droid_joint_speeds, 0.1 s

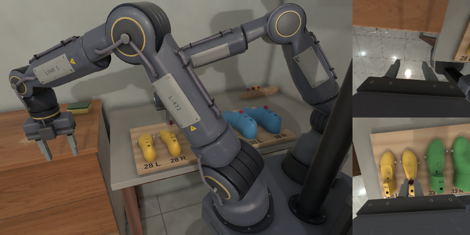R joints -58 54 -2 71 -22 69 75, 397 199 126, 20 -4 -98, -17 -98 0, 13. L joints 17 21 -34 77 -2 71 -58, 376 560 130, 0 0 -100, -18 -98 0, 60. Torso joints 403. Base. Camera -195 458 499, 79 -38 -49, -45 -89 -3

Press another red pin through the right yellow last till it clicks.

[0.09, 0.06, 0.11, 0.10, -0.12, -0.14, 0.10, 1.00, 0.00, 0.00, 0.00, 0.00, 0.00, -0.01, 0.00, 0.46, 0.002, 0.000, 0.000, 0.00]
